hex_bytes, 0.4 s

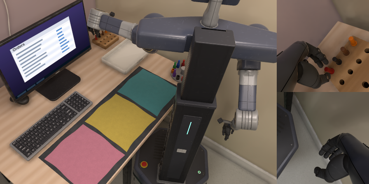R 588 1340 855, -4 95 -29, 12 30 95, 30, tips 15 24 125, 21 69 125, 4 69 125, -12 70 122, -28 72 109. L -245 1052 1456, 0 100 -1, 55 -1 -83, 19, tips 15 -30 124, 24 -64 126, 6 -64 126, -10 -40 66, -21 -40 59. Base. Camera 1843, 3 74 67, 100 -4 0

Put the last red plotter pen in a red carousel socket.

800800800800800800B148008008008008008008008008008008008008008008007FC7F48C3800800800CC8800800800800800800800800800800800800800800800800800800
